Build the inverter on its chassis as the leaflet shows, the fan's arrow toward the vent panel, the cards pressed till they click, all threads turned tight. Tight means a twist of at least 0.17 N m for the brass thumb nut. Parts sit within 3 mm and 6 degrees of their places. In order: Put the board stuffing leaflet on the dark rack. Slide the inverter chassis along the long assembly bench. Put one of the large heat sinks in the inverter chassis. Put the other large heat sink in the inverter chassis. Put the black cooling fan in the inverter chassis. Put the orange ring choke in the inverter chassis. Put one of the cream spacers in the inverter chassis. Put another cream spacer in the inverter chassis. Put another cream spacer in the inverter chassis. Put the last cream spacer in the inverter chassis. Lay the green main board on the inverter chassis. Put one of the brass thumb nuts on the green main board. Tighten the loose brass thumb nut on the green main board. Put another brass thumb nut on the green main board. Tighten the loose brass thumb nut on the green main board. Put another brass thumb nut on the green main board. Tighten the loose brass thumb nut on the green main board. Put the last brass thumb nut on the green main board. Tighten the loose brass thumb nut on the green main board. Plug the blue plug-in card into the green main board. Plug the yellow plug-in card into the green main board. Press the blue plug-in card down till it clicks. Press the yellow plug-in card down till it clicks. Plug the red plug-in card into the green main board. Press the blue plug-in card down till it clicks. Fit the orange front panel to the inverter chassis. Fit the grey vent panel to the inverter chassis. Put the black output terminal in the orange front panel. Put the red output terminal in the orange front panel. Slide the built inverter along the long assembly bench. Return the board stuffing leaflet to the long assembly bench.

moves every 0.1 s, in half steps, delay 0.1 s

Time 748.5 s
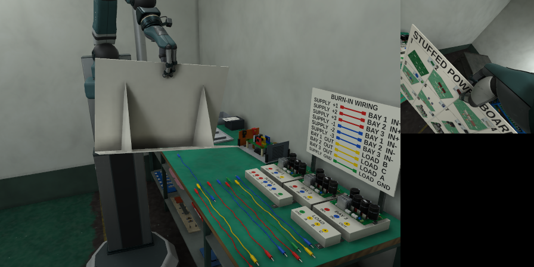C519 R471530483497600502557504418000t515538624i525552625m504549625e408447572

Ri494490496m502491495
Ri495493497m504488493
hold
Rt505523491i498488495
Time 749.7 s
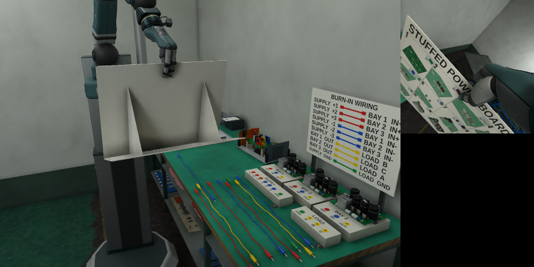C519 R473530484497600503557504418000t516538624i522550625m503548625e408447574

R551500549498484502500
R564500560498480502500
R570500567498478502500t498523490m499490495
R572502569498478502500
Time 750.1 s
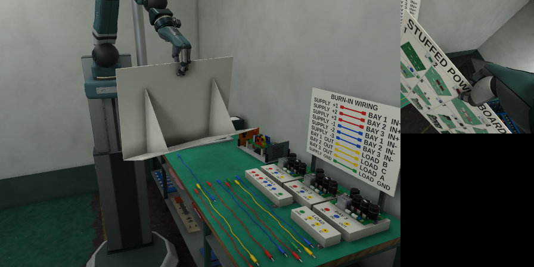C519 R485531496495600501568504427000t517538624i524551624m506550626e411446577

R571502571498478500500i496488494m500488493
R569504575498478500500
R565504576498478502500
R561506578498478502500
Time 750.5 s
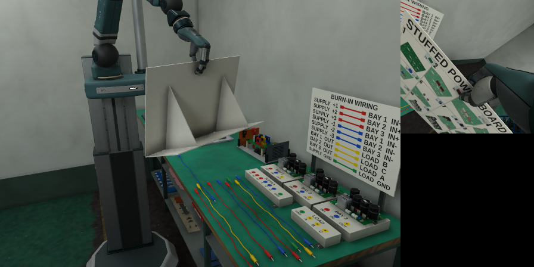C519 R497532508494600499578504438000t516538624i522551625m502549625e414446579

R559508582498478500500t500523490i498486493m503490494
R555510584498478500500
R552510586500478502500
R550510588500478502500i494489495
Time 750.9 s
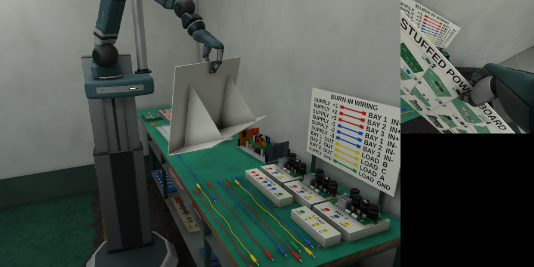C519 R509534524494600496587504451000t516537624i526549624m504549625e417446583

R548510587498478500500
R544512587498478500500i495491496m500486492
R540514591498478500500
R536518593498478500500t502523490i498488494
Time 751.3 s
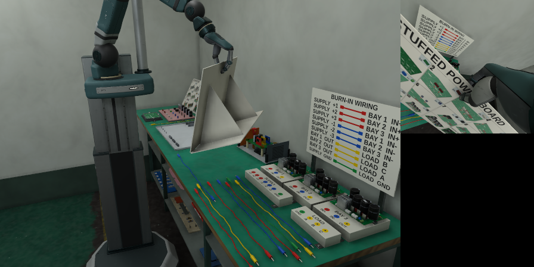C519 R518537542494600494594504466000t515538624i522550624m506550626e420447587

R532518592498478500500
R530518594498478502500
R528518596498478502500
R526520596498478500500t502524489m498488493
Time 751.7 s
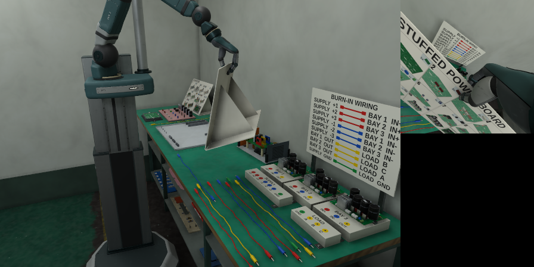C519 R525541561494599491598504482000t515537624i523550624m507549625e424447591

R522522594498478500500
R516522593498478500500
R514524595498478500500
R510526595498478500500
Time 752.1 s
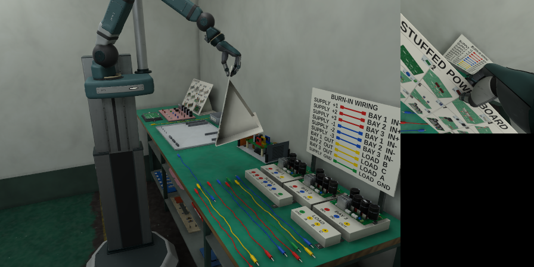C519 R530547582496599488600504500000t515538624i523550624m504549625e428449597

R506528595498480500500
R502530596500480500500
R500530594498478500500t503524490
R498528592498478500500
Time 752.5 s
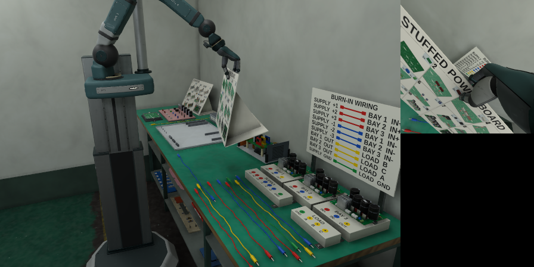C519 R531552599497599487599505514000t515538624i523550624m504549625e430450601

R496528590498480500500
R490530586498480500500
R487528581498482500500
R485526577500484500500
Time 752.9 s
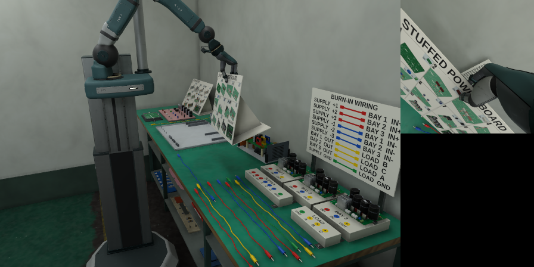C519 R530559617499599485596505529000t515538624i523550624m504549625e433452607

R483526571500484500500
R480524567498484500500
R478524565498484498500
R478524563498484498500
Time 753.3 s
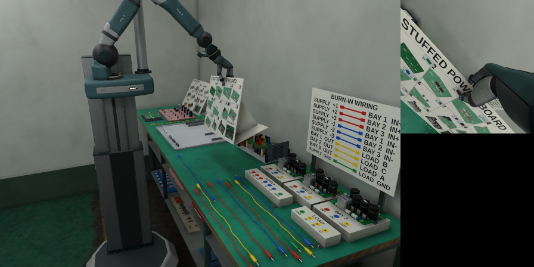C519 R527565631501599484592506539000t515538624i523550624m504549625e435453612

R478524563498484500500t504524490i497487494
R478524563500486500500
R478522561500486500500
R478522559498486500500
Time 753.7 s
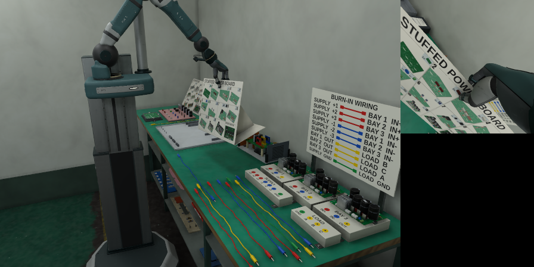C519 R522570644503598483587505549000t515537624i523550624m504549625e436455617

R481518549498488500500
R486512535500490498500
R491506519
hold
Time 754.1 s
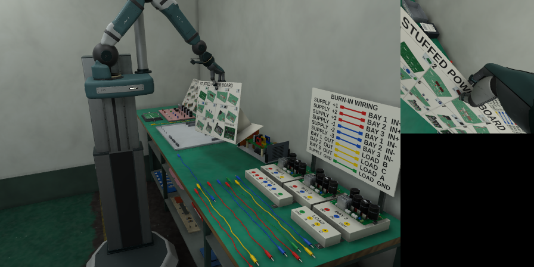C519 R519574653505598483582505557000t515537624i523550624m504549625e437457622

hold
hold
hold
R502514506504504502500
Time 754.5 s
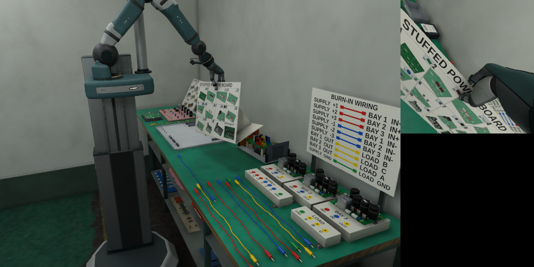C519 R519574654505598483582505556000t515537624i523550624m504549625e437457622

R505532510506508502500
R507542513508512503500
R505544512508512503500
R505542512508512503500
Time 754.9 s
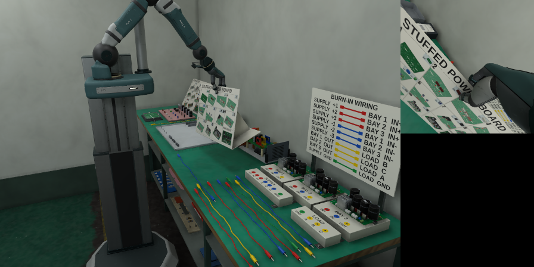C519 R520581656502599487586505551000t515537624i523550624m504549625e441460624

R503542512508510503500
R503542510506508502500t505525489m501488492
R502542506
R502538504502502500500
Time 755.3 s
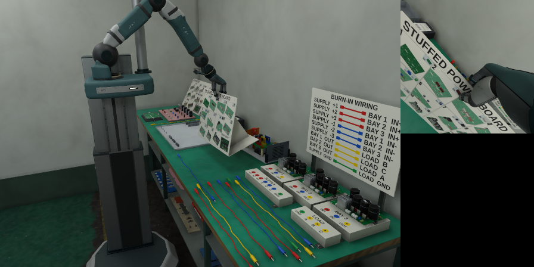C519 R521591659499600492589504546000t516537624i523550624m505549625e446466626

R500538502
R500536502i497486493m499489493
R500536502
R500532502
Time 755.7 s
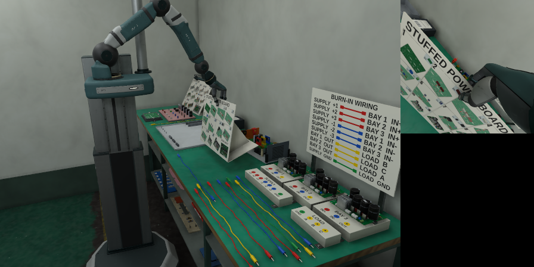C519 R521599659499600492589504545000t516537624i522550624m506548625e451472628

R500524500
R498514500
hold
hold
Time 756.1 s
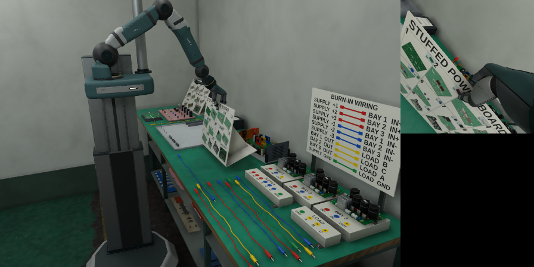C519 R521604660499600492589504545000t517537624i522550624m507548625e453476630

hold
hold
R501500492498498498500
R501504484496496498500
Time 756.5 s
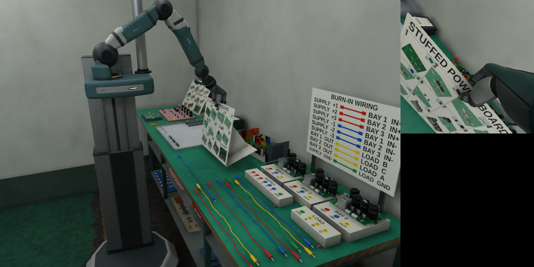C519 R521604660500600492589504546000t517537624i522550624m507548625e453476630

R501506478494494498500
R501506478494494498500
R501506480494494498500
R501508480494494498500
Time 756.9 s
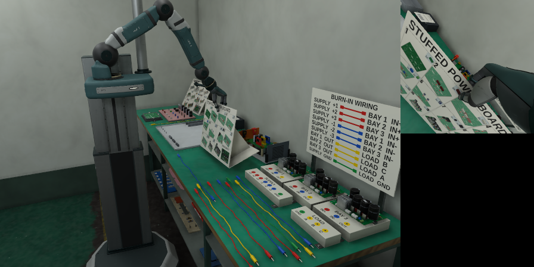C519 R522606655502599488587504549000t517537624i522550624m507548625e455476628

R503510484494496498500
R503514488
R500514494
R498514496i498487494m498490494
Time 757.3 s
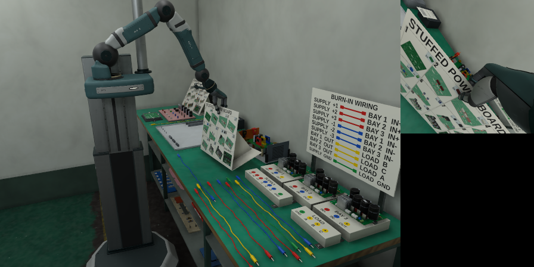C519 R522609652503599486586505551000t517537624i522550624m507548625e456478627

R498508498
hold
hold
hold
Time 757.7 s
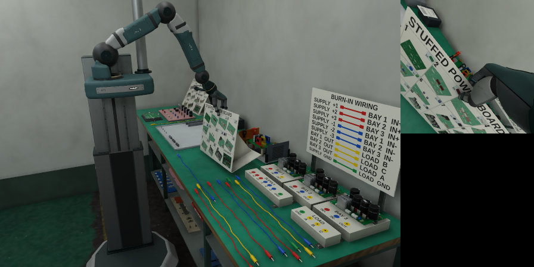C519 R522610652503599485586505551000t517538624i523551625m506549625e457479628

R498490504498498500500
R497486508
R495486512500496500500
R491492515
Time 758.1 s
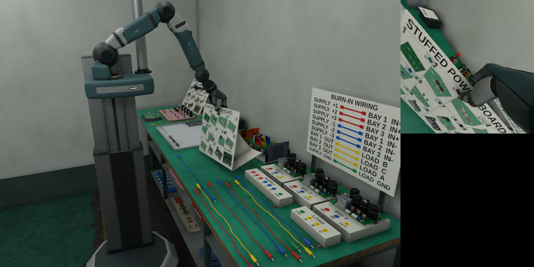C519 R522609653503599485585505552000t517538624i523551625m506549625e456479628

R491498517500496500500
R493502516500496500500
R495506512
R496508506
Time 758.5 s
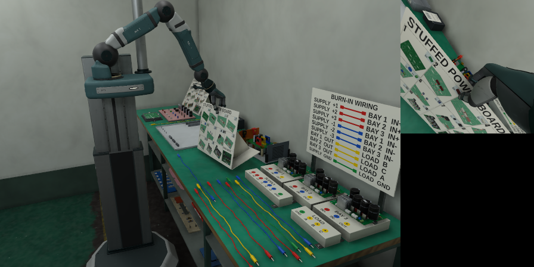C519 R520609657504599485584505554000t517538624i523551625m506549625e455479630

R498510498
R503508492
R505508488500502500500
R505506488
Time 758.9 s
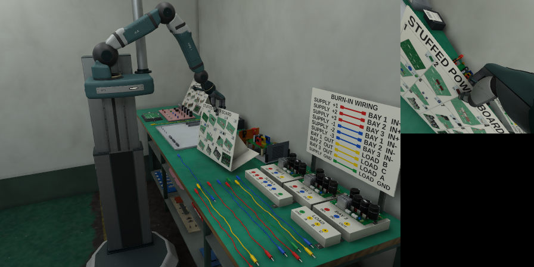C519 R520611656503599485584505554000t517538624i523551625m506549625e456480630

R505506488500502498500
R503506490
R500502494500502500500
R500500496
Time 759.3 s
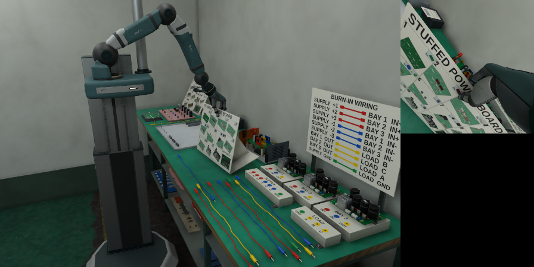C519 R521613655504599485585505553000t517538624i523550625m506549625e457481629

hold
hold
hold
R500502494
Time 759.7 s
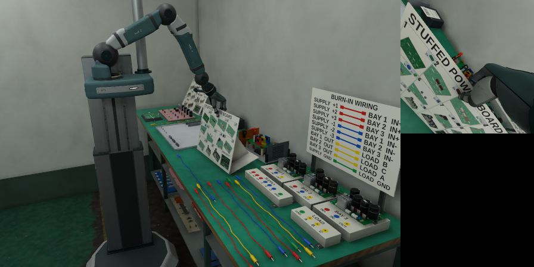C519 R521613654503599485585505552000t517538624i523550625m506549625e457481629

R503506490498500500500
R511508493498502502500
R520508501500504506500
R526506508499506510500
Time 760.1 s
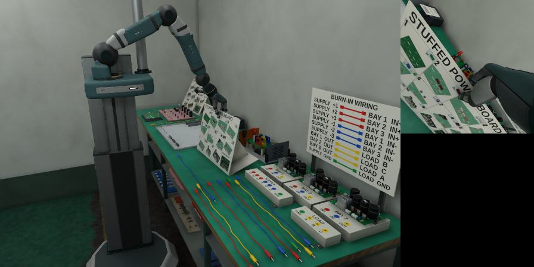C519 R523614654501599485586507551000t517538624i523550625m506549625e459483629

R526508508499506510500
R527510510499506510500
R529510510499506510500
R529512512499506510500
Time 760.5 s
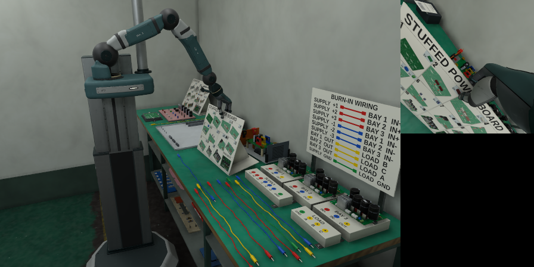C519 R528616656493599485587513548000t517538624i523550625m506549625e460487629

R529512510499506510500t504524489m499488493
R527512510499506508500
R525512510499506508500
R523510510499506508500
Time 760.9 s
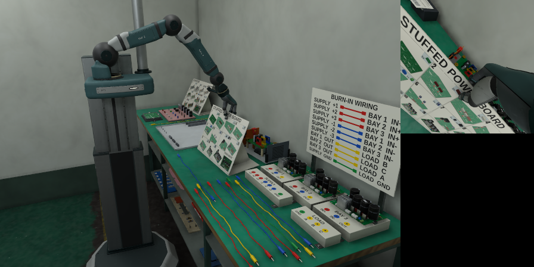C519 R534618659485598485587520544000t516538624i523550625m504549625e463494630

R520510507500504506500
R518508505500504504500
R514508505500504504500
R512506505500504504500
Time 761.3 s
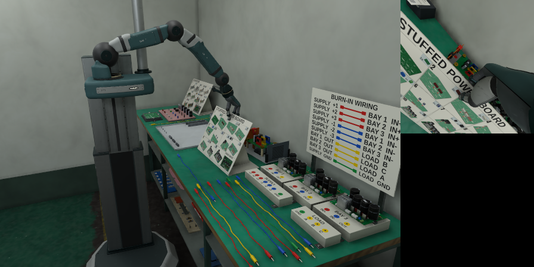C519 R538620660480597485588524542000t516538624i523550625m504549625e465500631

R510506505500502504500
R510504503500502502500
R508504503500502502500
hold
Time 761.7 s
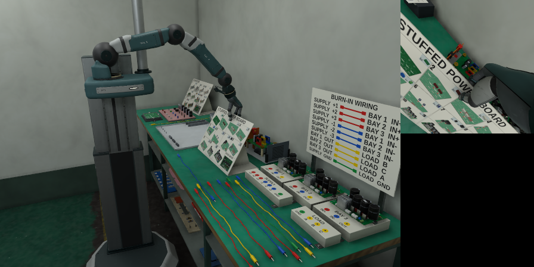C519 R540621661477596485587527540000t516537624i523550624m504549625e466505632

hold
hold
R500498500
hold
R502500500
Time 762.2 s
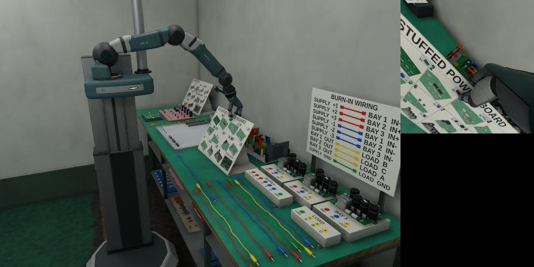C519 R540621661476596485587528540000t516537624i523550624m504549625e466505632

hold
hold
hold
R500498500i497487493m502487492
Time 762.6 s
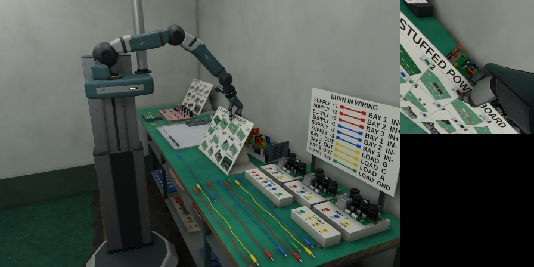C519 R541621661477596485587527540000t516537624i523550624m504549625e466505632

hold
hold
Rt504525489i495486493
R498500500t502516494i495490495m502492495
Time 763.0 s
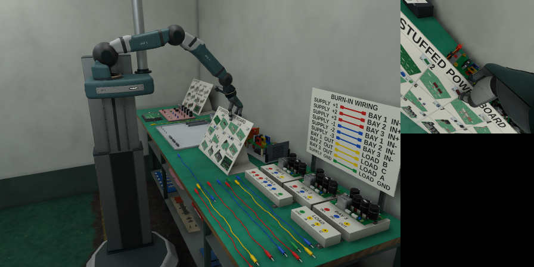C519 R541621662477596485588527540000t517537624i524550624m503549625e466505632

Rt500503499i500498499m500499499
Rt501498500i503501500m500501500
Rt501496500i503503500m499503500
Rt500492500i502509500m499511500
